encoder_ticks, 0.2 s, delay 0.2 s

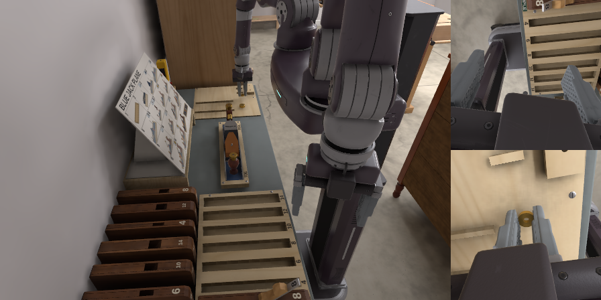R joints 69 79 1 90 0 9 20, 203 -564 33, 0 -1 -100, -100 -2 0, 18. L joints 75 1 30 123 1 27 -1, 131 442 323, 0 -1 -100, 96 -28 0, 94. Torso joints 930. Base. Camera 296 759 716, 1 -79 -62, -100 3 -5
2834,2950,2064,3067,2043,2154,2279,18,2899,2061,2390,3442,2056,2354,2031,94,930,0,0,2048

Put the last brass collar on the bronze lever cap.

2747,2783,2138,3284,2017,1948,2300,14,2899,2061,2390,3442,2056,2354,2031,94,929,0,0,2048
